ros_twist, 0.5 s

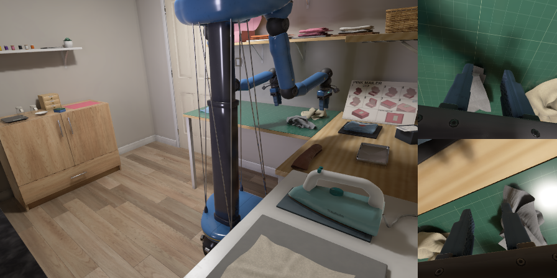R 501 -365 944, 12 -2 -99, -96 24 -12, 40. L 488 -47 942, 9 -17 -98, 100 -1 9, 40. Base. Camera -1204 -838 1380, 70 62 -36, 64 -76 -6

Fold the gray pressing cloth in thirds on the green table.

right_twist: {linear: {x: -0.014, y: 0.010, z: -0.048}, angular: {x: 0.05, y: 0.06, z: -0.66}}
right_gripper: {position: 0.037}
left_twist: {linear: {x: 0.000, y: 0.000, z: 0.000}, angular: {x: 0.00, y: 0.00, z: 0.00}}
left_gripper: {position: 0.040}
cmd_vel: {linear: {x: 0.000, y: 0.000}, angular: {z: 0.000}}
